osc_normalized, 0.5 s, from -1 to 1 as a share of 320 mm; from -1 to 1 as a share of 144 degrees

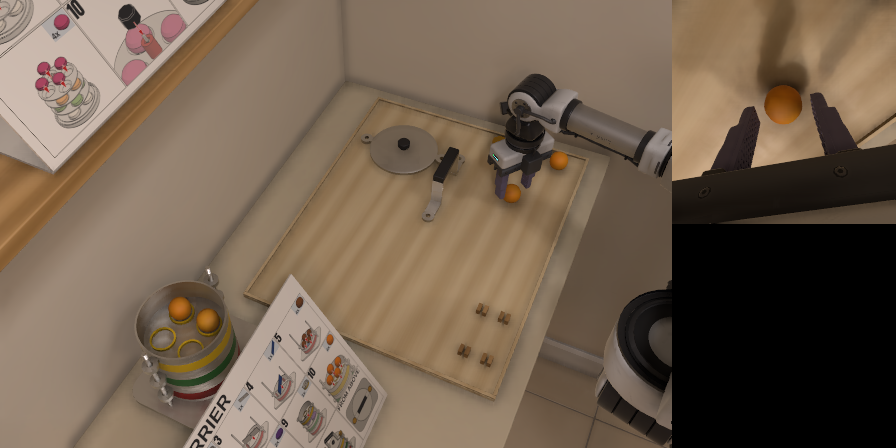R 560 -453 905, 0 1 -100, -55 -84 -1, 49. Base. Camera 329 495 1954, 36 -52 -78, -85 -52 -5

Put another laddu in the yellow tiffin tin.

[-0.001, -0.001, -0.049, 0.000, 0.000, 0.000, 0.10, 0.000, 0.000, 0.000]
